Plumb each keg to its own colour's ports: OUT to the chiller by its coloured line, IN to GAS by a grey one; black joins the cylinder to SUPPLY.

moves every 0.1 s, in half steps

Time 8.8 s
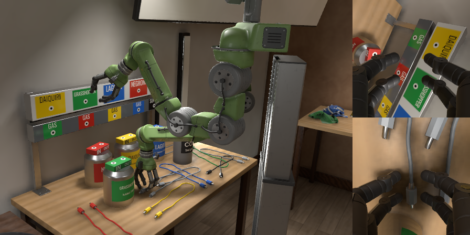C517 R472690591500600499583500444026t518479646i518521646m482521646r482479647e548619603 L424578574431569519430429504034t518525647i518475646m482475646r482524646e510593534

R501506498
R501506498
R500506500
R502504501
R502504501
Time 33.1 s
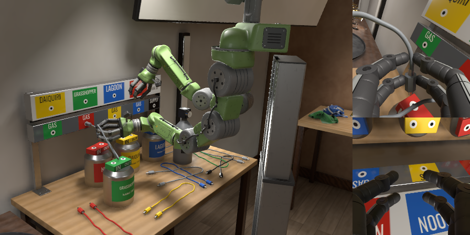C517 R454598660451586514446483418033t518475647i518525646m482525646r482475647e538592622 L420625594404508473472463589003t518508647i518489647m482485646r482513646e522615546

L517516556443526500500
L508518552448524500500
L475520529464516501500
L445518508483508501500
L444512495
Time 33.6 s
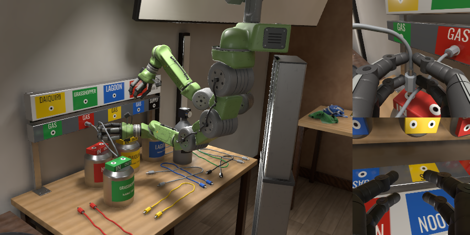C517 R454598660451586514446483418033t518475647i518525646m482525646r482475647e538592622 L418629605401501487487500599003t518508647i518489647m482485646r482513646e520613549

L462504493
L483498494
hold
hold
hold
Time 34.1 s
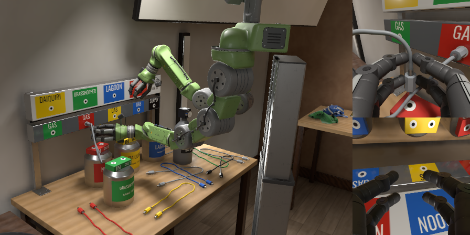C517 R454598660451586514446483418033t518475647i518525646m482525646r482475647e538592622 L411631604401501488488501599003t518508647i518489647m482485646r482513646e517612550

hold
hold
R499500497
R498500496 L501498498
hold
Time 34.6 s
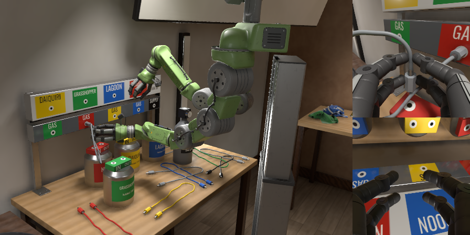C517 R454598660451586514446483418033t518475647i518525646m482525646r482475647e538592622 L411631604401501488488501599003t518508647i518489647m482485646r482513646e517612550

hold
hold
L506504501i500526487
L513510506501500498500
L514514504
L511514502498500499500
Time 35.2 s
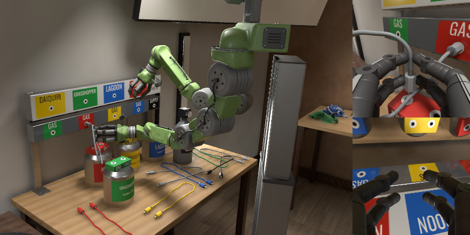C517 R454598660451586514446483418033t518475647i518525646m482525646r482475647e538592622 L413632606401502489489500599003t518508647i518489647m482485646r482513646e517612551

L507516500498500499500
L504516498
L498512492
L492504490
L490500489
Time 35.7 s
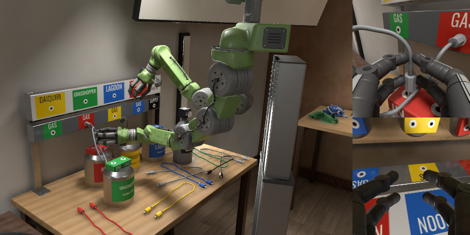C517 R454598660451586514446483418033t518475647i518525646m482525646r482475647e538592622 L413636605401502489489501599003t519508647i518489647m482485646r482513646e517612551

L492500490
L495498492
hold
L500500496
L500500496
hold
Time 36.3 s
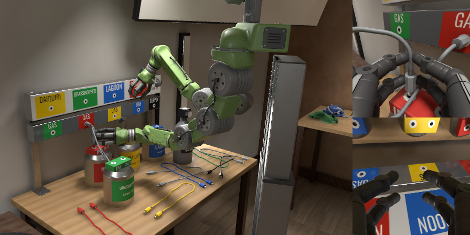C517 R454598660451586514446483418033t518475647i518525646m482525646r482475647e538592622 L412636604401502489489501599003t519508647i518489647m482485646r482513646e517613551

L502500501
L506502506
L506500509
L506500509
hold
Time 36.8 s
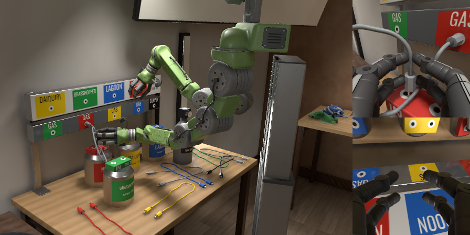C517 R454598660451586514446483418033t518475647i518525646m482525646r482475647e538592622 L413636607401502489489501599003t519508647i518489647m482485646r482513646e516612552

hold
L500498493
L497498486
L495498485
L495500485
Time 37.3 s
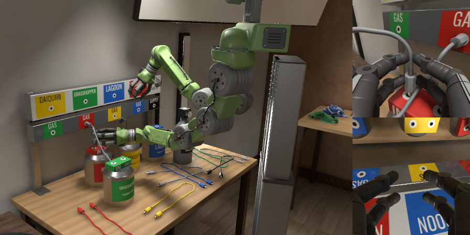C517 R454598660451586514446483418033t518475647i518525646m482525646r482475647e538592622 L412636605401502489489501599003t519508647i518489647m482485646r482513646e517612551

hold
hold
L500498496
hold
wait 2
Lt500473484i500538476m500535480r500465479
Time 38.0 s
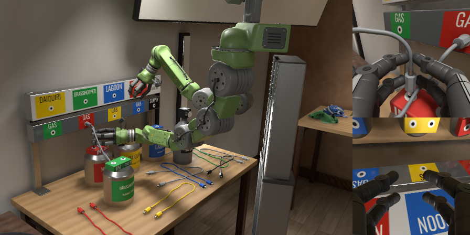C517 R454598660451586514446483418033t518475647i518525646m482525646r482475647e538592622 L412636604401502489489501599003t519508647i518490647m482486646r482513646e517613550

Lt500462472i500550458m500548463r500452462
L499502497t500462471i500551456m500549461r500451460
Lt500462471
L502506497
L502510497
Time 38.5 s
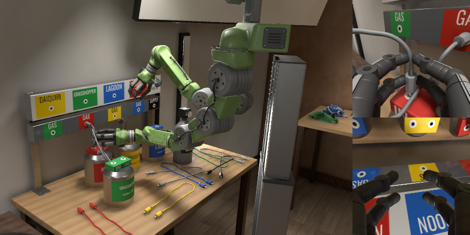C517 R454598660451586514446483418033t518475647i518525646m482525646r482475647e538592622 L412637604401502489489501599002t518507647i518490647m482487645r482513646e517613551

L501512498
L499510497
L500510496
L500510496
hold
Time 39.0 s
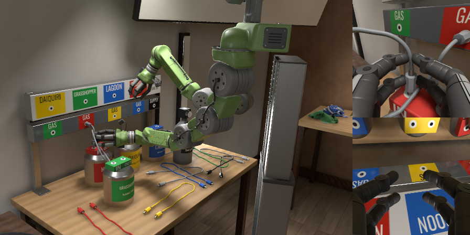C517 R454598660451586514446483418033t518475647i518525646m482525646r482475647e538592622 L412638604401501489489500599002t518507647i518490647m482487645r482513646e516612552

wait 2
L500516496
L500526496
L501532494
L501530494
L501532494i500551456r500451460
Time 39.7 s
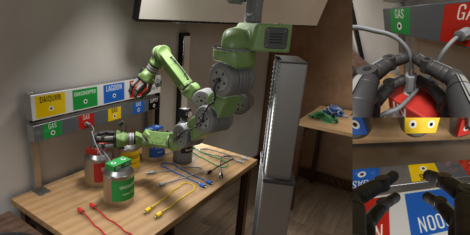C517 R454597659451586514446483418033t518475647i518525646m482525646r482475647e538592622 L412639604401500489489500599002t518507647i518490647m482487645r482513646e515612553

L501534494
L501536494
L501538494
hold
L500540493
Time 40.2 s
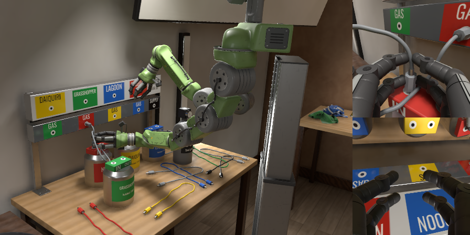C517 R455597659451586514446483418033t518475647i518525646m482525646r482475647e538592622 L412639604401500489489500599002t518507647i518490647m482486646r482513646e514611554

hold
hold
hold
L503544492
L504548493
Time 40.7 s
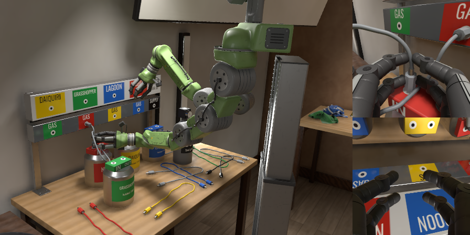C517 R455597659451586514446483418033t518475647i518525646m482525646r482475647e538592622 L412640604401500489489500599002t518507647i518490646m482486646r482513646e514611554

L504550490
L504546490
L501548491
L496550491
R492504502498500499500 L495550492
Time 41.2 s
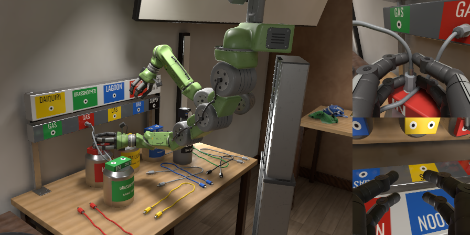C517 R455597659451586514446482418033t518475647i518525646m482525646r482475647e538592622 L412641605401499489489499599002t518507647i518490646m482486645r482512645e514611555

hold
L494552494
L497552493
L498552492
L499552490
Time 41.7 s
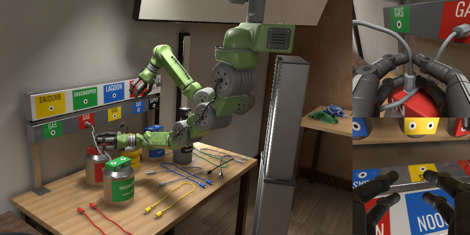C517 R455597659451586514446482418033t518475647i518525646m482525646r482475647e537591623 L412641605401499489489499599002t518507647i518490647m482486646r482512645e514610555

L497552489
L496552488
hold
Lr500452461
L495552490
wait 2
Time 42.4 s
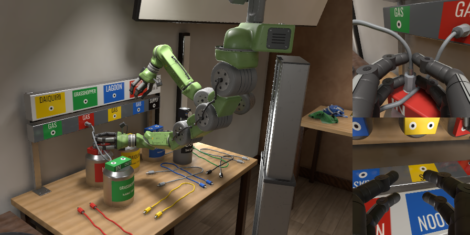C517 R455597659451586514446482418033t518475647i518525646m482525646r482475647e537591623 L412641605401499489489499599002t518507647i518490646m482486646r482512645e514610555

L495530490t500464474i500549460m500547465r500454465
L492510490t500467477i500546465m500544470r500457470
R490504501 L492506490t500477485i500536477m500534480r500466480
Lt500497495i500512493m500513494r500488494
Lt500511500i500492500m500496501r500506501
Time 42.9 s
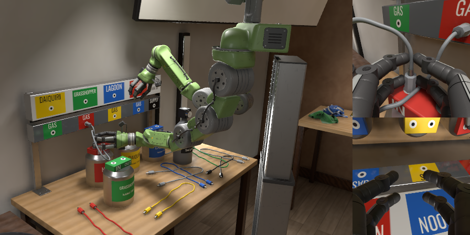C517 R454598660451586513446482418033t518475647i518525646m482525646r482475647e538591623 L412640605401502489489500599004t519510646i518491645m482485646r482513645e516612552

L495508492t500512500i500488500m500494501r500508501
Lt500513501i500486501m500493501r500508501
Lt500505501i500493501r500505501
Li500499500m500498500
Lt500498500i500501500
